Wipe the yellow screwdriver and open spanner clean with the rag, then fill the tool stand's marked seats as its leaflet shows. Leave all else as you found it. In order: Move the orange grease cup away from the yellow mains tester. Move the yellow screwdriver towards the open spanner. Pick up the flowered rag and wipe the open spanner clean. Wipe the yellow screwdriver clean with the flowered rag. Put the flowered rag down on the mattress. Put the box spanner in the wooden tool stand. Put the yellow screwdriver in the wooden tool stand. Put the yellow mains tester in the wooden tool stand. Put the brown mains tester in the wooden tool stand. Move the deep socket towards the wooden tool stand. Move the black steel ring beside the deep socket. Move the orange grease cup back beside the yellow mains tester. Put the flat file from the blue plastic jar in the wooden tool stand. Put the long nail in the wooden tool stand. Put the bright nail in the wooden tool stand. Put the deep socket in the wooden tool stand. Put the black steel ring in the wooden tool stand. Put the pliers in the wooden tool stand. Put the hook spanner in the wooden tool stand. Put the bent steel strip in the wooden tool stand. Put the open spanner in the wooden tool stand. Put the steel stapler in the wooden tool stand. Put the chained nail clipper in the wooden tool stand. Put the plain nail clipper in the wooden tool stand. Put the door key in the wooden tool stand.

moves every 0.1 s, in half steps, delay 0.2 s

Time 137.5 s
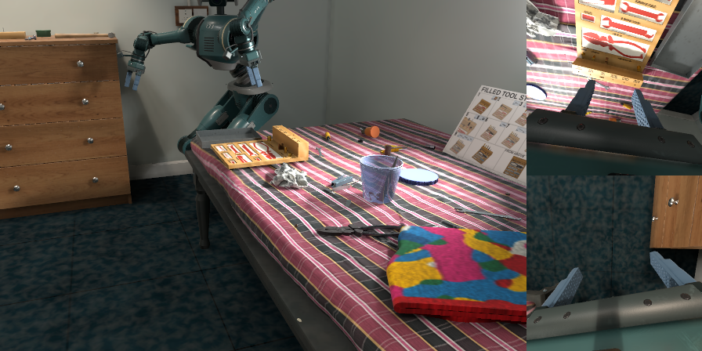C520 R333608849471594481446500584110e339557934 L490582709523597508459502591063e508495767

L476526544488446516500e538504529
L480540533483446510500e517496522
L485552524481446507500e510498513
L489560520481448507500e507502503
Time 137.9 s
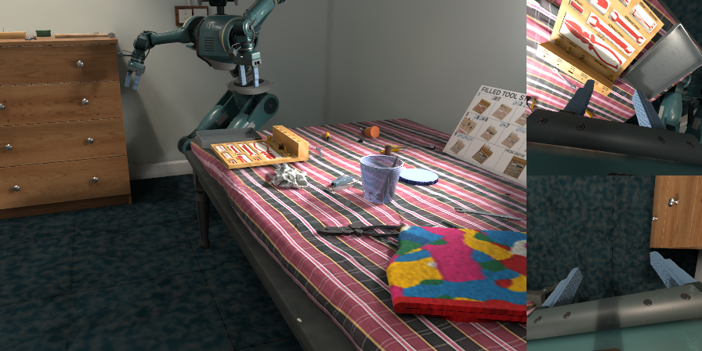C520 R333608849471594481446500584110e339557934 L484586720508600505426503567063e516495773

L490564516479448507500e489496495
L492566513479446507500e466486485
L492564513479446507500e458488476
L494556513480452505500e460496471
